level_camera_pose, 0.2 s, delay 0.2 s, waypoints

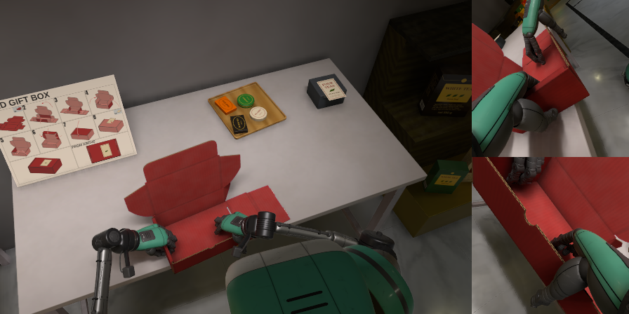R -1 1159 580, -1 100 -1, -78 0 63, 94, tips 15 -7 125, 21 102 125, 3 102 122, -12 98 122, -28 98 106. L -204 1150 534, 14 99 6, -88 15 -46, 4, tips 15 -43 122, 21 -61 125, 4 -63 123, -12 -63 121, -28 -65 109. Base. Camera 1174, 1 78 62, 100 -1 0
R500790395499600499422500563094t500500500i500500500m500500500r500500500l500500500 L449788383514599506412515454004t500500500i500500500m500500500r500500500l500500500 B500500500

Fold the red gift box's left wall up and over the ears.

R500794395502600494422505562093t500501500i500500499m501497503l500500501 L449786384527595514416530455000t503473486i500513494m500507496r500504499l501503499
